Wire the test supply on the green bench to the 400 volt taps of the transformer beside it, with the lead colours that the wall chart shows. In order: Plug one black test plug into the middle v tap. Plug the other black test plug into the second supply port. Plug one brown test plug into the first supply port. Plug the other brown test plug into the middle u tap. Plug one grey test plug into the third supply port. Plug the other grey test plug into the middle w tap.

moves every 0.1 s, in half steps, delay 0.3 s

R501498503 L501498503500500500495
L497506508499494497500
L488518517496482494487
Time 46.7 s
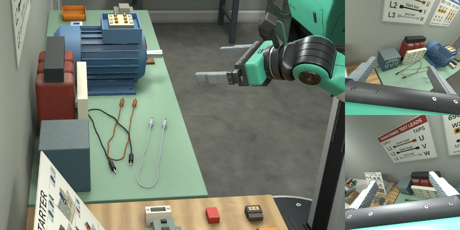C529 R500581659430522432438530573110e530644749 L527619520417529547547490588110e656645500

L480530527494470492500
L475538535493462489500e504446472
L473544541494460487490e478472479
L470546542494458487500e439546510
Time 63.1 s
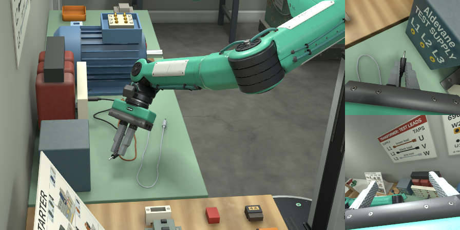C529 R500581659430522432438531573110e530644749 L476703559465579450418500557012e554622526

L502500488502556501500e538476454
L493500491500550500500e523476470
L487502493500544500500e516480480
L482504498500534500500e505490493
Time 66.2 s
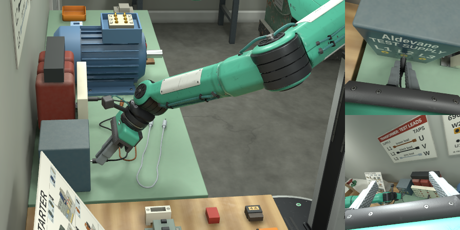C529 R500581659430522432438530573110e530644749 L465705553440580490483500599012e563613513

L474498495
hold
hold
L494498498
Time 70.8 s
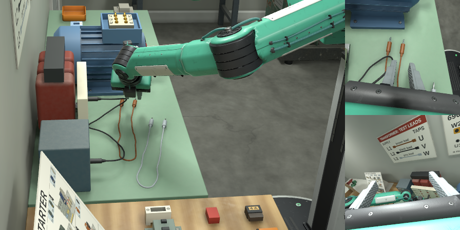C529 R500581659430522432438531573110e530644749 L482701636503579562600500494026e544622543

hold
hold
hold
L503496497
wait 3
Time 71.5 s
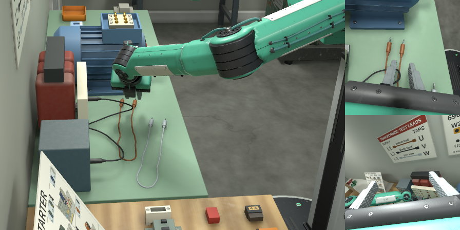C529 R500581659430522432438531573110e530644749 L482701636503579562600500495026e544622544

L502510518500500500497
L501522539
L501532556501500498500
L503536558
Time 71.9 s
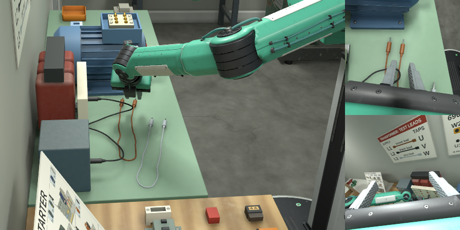C529 R500581659430522432438531573110e530644749 L482701636503579561600500495026e544622543

L504538548
L504534531
L502528511
L501522503
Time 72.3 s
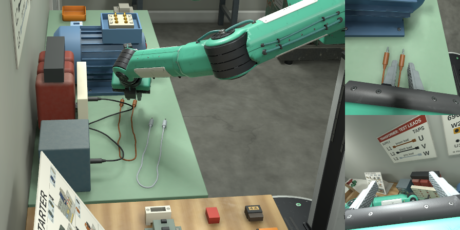C529 R500581660430522432439531573110e530644749 L482708647504579562600499494023e542627553

L503512499
hold
hold
L503498499500500500477
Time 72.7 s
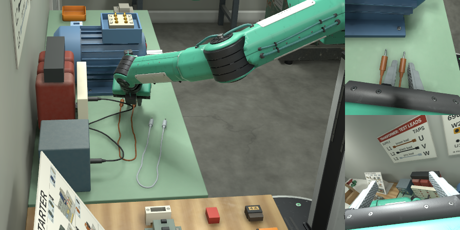C529 R500581659430522432438531573110e530644749 L482714650504579562600499495023e543632559

hold
hold
hold
hold
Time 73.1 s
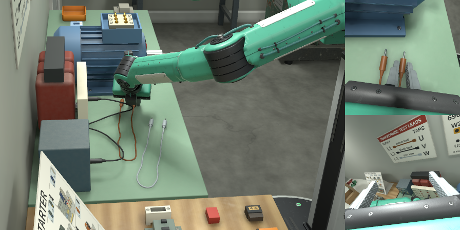C529 R500581659430522432438531573110e530644749 L482714650504579562600499495012e543632559

hold
L501472498502490501500
L498446493501478503500e490454462
L497430471499466502500e492428440
L499430449500456500500e498414429
L500442417500450500500e507408422
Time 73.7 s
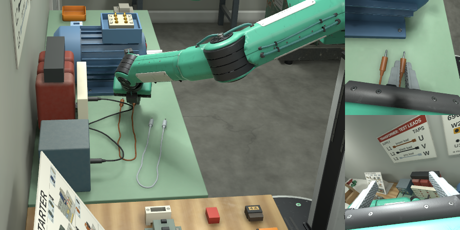C529 R500581659430522432438531573110e530644749 L482711650501578562600499500011e543631558

L502464394500450500500e514404426
L502482382501452498500e515406441
L503492380501454498500e518420451
L504496387500456500500e528456446
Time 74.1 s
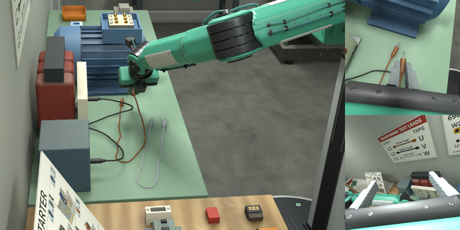C529 R500581659430522432438531573110e530644749 L481698637480579559595501532011e542612543

L507496398500460500500e549510424
L504496400500460500500e566548411
L506498383500456500500
L505494372500452500500
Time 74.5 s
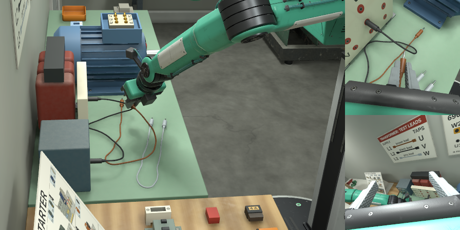C529 R500581659430522432438531573110e530644749 L481697613462578550580500560011e546595531

L506496366500450500500e581538427
L505494368499450502500e574528442
L505494368497450501500e569520450
L504496370498450499500e561516460
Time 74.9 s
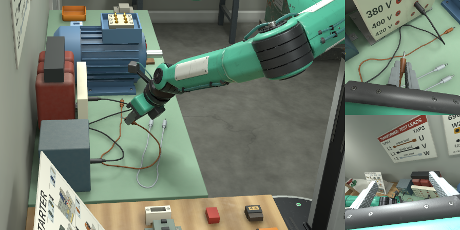C529 R500581659430522432438531573110e530644749 L482696588449578535556500583011e562606511

L499506379500450500500e545518474
L488516396499452502500e525524490
L476526424499456502500e499532508
L471532451498462499500
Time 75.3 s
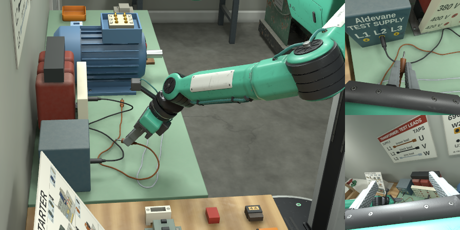C529 R500581659430522432438531573110e530644749 L482696560440579514522500597011e578610500

L471532475498470499500
L474524489499478502500
L486514497499488502500
hold
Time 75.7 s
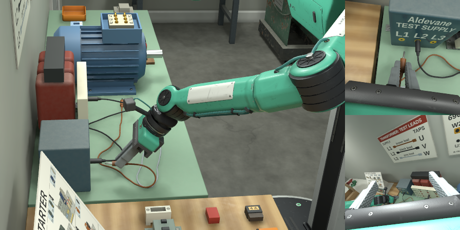C529 R500581659430522432438531573110e530644749 L477702545438579495492500600011e580616500

hold
hold
hold
hold
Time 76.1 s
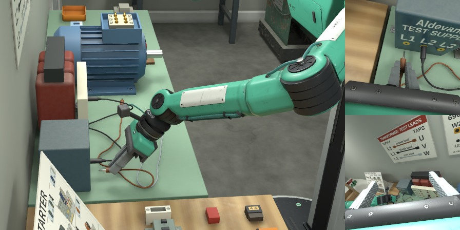C529 R500581659430522432438531573110e530644749 L474705544438578490484501599011e577620503

hold
L501496503
hold
hold
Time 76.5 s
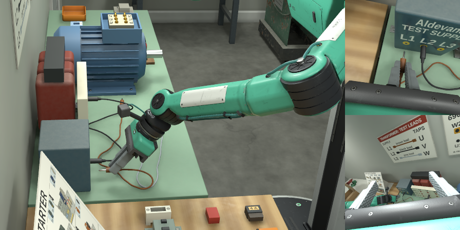C529 R500581659430522432438531573110e530644749 L474705544438578490485501599011e577620503

L500498500
L496500501
L490500499503500499500
L488500498
L486498497
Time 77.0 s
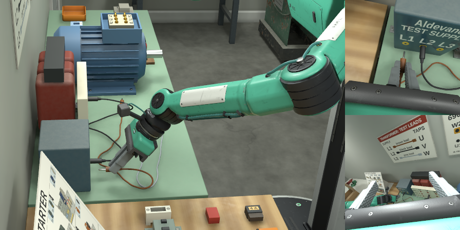C529 R500581659430522432438531573110e530644749 L474704544438578490485501599011e577620503

L488498498
L489498500
L489498500
L490498499
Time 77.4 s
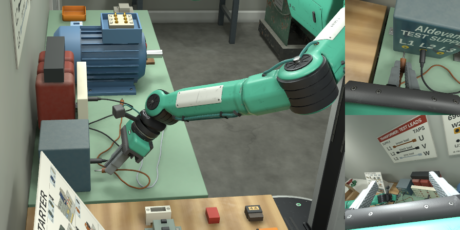C529 R500581659430522432438531573110e530644749 L471705544439579491485500599011e575620504

L488496498
L484498496
L484498498e483494511
L482498498
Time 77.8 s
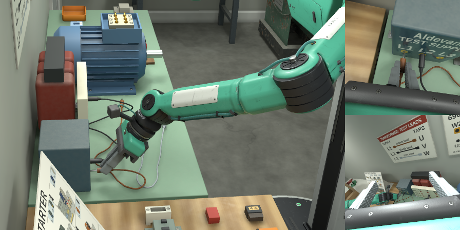C529 R500581659430522432438531573110e530644749 L469705543439579491485500599011e574620505

L482498498
L480498497
L474498495
L470498494
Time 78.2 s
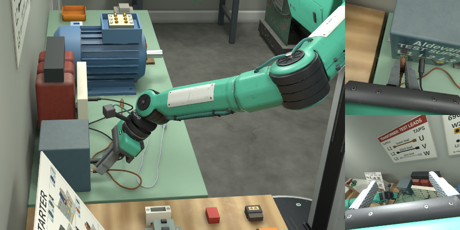C529 R500581659430522432438530573110e530644749 L466705543439579491485500599011e571619507

L476498496
hold
hold
L492498499
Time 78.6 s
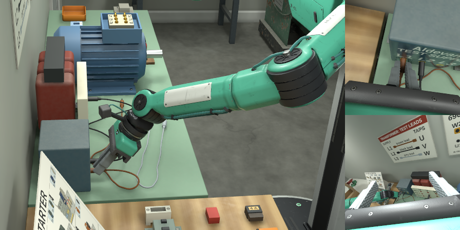C529 R501581659430522432438530573110e530644749 L465705543441580491485500599011e570619508

L504498499
L506498502
L506498502
L503498503499500502500
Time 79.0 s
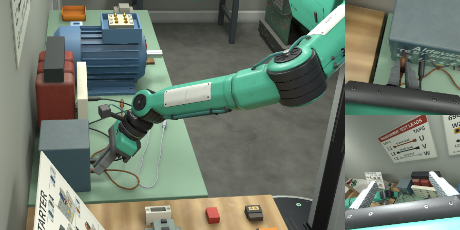C529 R500581659430522432438530573110e530645749 L465705543441580491485500599011e570619508

hold
hold
hold
L504498501
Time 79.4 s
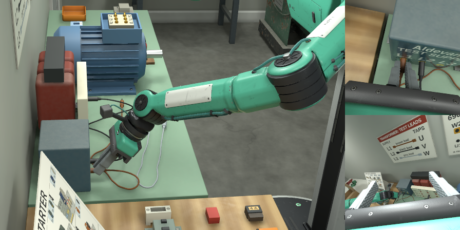C529 R500581659430522432439531573110e530644749 L465705543439579491485500599011e571620507

L502498501500500500515
hold
hold
hold
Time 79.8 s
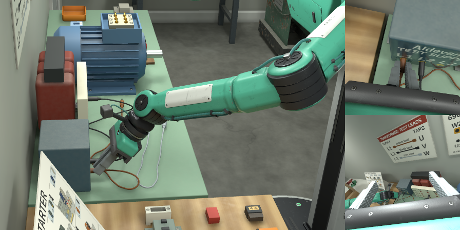C529 R500581659430522432438531573110e530644749 L465705543439579490484500599011e571620507

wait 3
L518476504
L534456512500504500500e519472477
L540446538500518500500
L537456569500532500500
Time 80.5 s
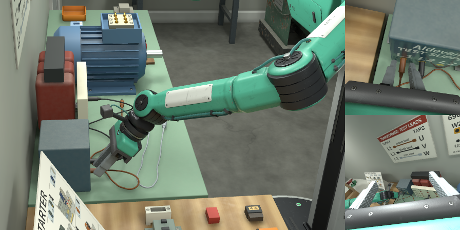C529 R500581659430522432438531573110e530644749 L465705543439579490484500599026e571620507

L519476594500546500500
L505496606500554500500e467484520
L498504612502556501500e452480532
L499506610502556501500e449476537
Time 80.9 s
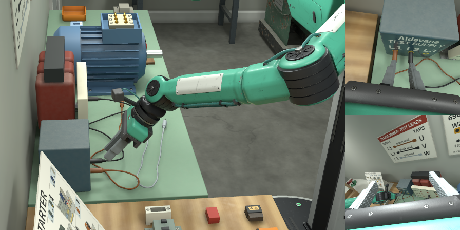C529 R500581659430522432438530573110e530644749 L472696550438579498497500600026e575614502

L501506609500556500500e444470544
L502506607500556500500e433464557
L503504603502554501500e433460561
L502504594502552501500e445478559
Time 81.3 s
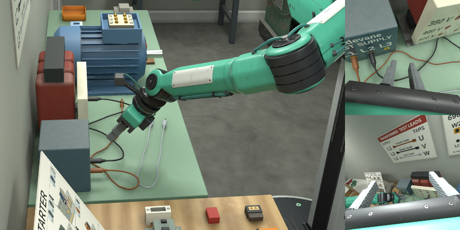C529 R500581659430522432438531573110e530644749 L472696573442578522536500593026e567610508

L504504597499552502500e463520549
L508504603500554500500
L511506606500556500500
L507504605502558501500
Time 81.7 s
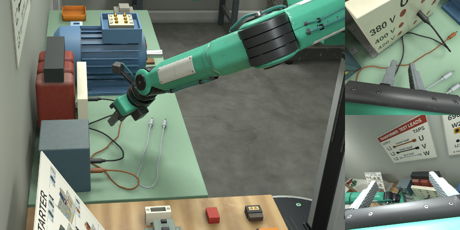C529 R500581659430522432438531573110e530644749 L472698595455578543569500572026e555603519

L507506600502556501500
L507506594502552501500
L505502574502542501500
L506502553500530500500
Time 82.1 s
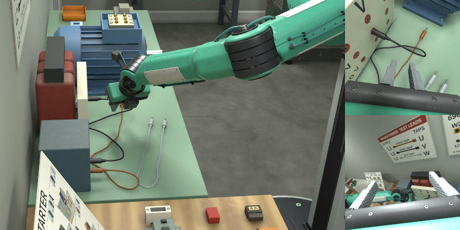C529 R500581659430522432438531573110e530644749 L473699617475578557592500539026e550617530

L505500527499516502500
hold
hold
L501498496500500500500
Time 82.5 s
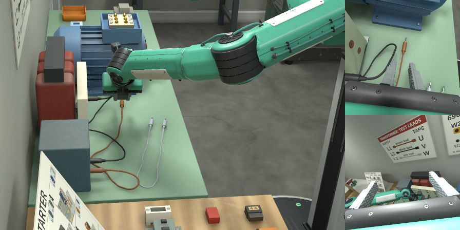C529 R500581659430522432439531573110e530644749 L473700633495578563600499509026e545625544

L503498499
L502500505500500500497
L499512521
L497524539
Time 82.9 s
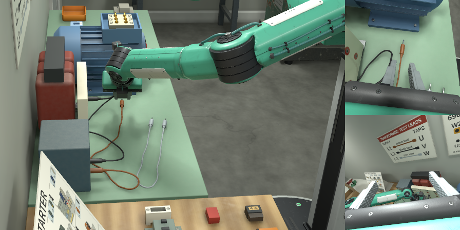C529 R500581659430522432438531573110e530644749 L474700634496578563600500507026e545626545

L497532556
L496536558
L499536544499498502500
L501532526499498502497
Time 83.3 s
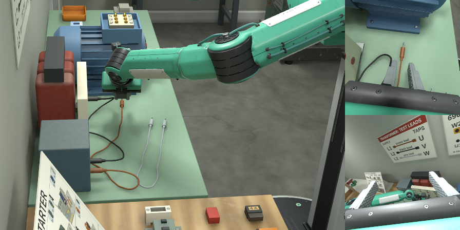C529 R500581659430522432438531573110e530644749 L473703639496578563600500507023e544628550

L501528509
L501520503
L503512499
hold
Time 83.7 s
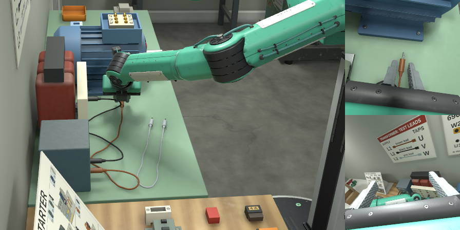C529 R500581660430522432439531573110e530644749 L472711648495578563600500507023e543633560

hold
L503496499500500500480
hold
hold
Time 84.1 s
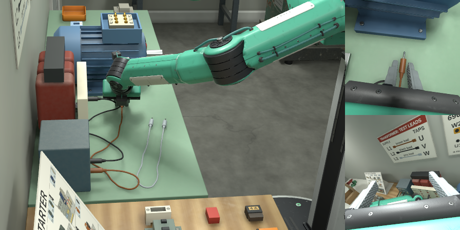C529 R500581659430522432438531573110e530644749 L472714649495578563600500507020e543635562

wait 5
L503496497
hold
L503498497
hold
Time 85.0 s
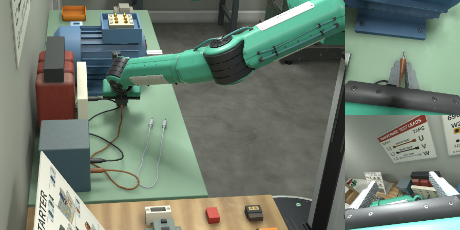C529 R500581659430522432438531573110e530644749 L472714649495578563600500507011e543635562

hold
L501472496500490500500
L499446496500480500500e491454465
L497426486500466500500e486426450
L499424478500456500500
L500436466500452500500
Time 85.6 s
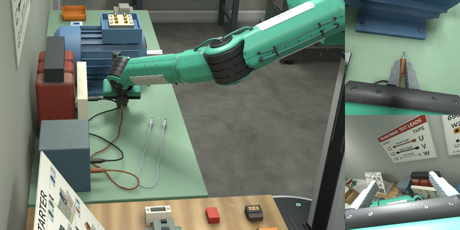C529 R500581659430522432438531573110e530644749 L472713648494578562600500510011e543634560

L502456458500450500500
L503474456500456500500
L503482461500462500500e490420505
L507488462501464498500e501460490
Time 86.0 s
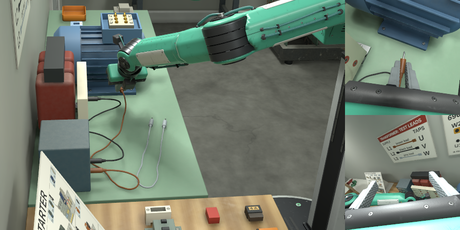C529 R500581659430522432438531573110e530644749 L471698644476578558592501538011e540614550

L509488457501460498500e517512457
L507486445503452499500e528546440
L505484438502446501500e532550439
L503480439499446502500e526540456
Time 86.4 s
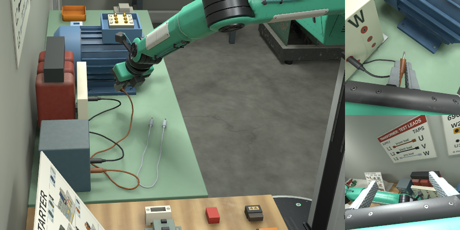C529 R500581660430522432438531573110e530644749 L471694636460578548577500563011e538597548

L505480440499444502500e522536468
L505480440499444502500e520530473
L501488443500446500500e507512492
L494500447500448500500e498506506
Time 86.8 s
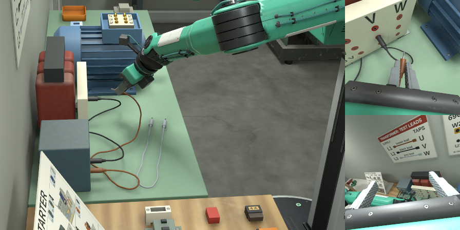C529 R500581659431522432438531573110e530644749 L472691623446578531550500587011e544606536

L483512458500454500500e491514520
L475522468500460500500
L469526478500466500500
L471526485500474500500
